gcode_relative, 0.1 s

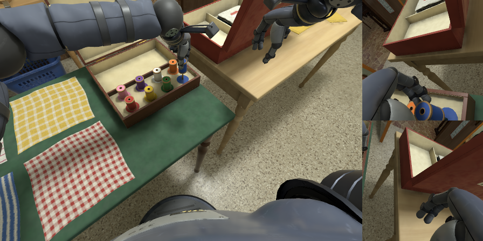R 470 -320 1013, 0 0 -100, 100 -9 0, 44, tips 15 17 124, 24 76 125, 6 76 125, -10 40 66, -22 39 60. L 588 -120 919, 0 0 -100, -91 41 0, 24, tips 15 -27 124, 24 -65 125, 6 -67 126, -10 -43 56, -22 -42 51. Base. Head -12 58. Camera 117 -15 1303, 52 -11 -85, -21 -98 0

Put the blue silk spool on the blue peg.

T1 G91 G1 X0.0 Y0.0 Z0.0 A0.0 B0.0 C0.0 S43.7
T2 G91 G1 X-0.4 Y-0.4 Z-3.7 A0.0 B0.0 C0.0 S8.7
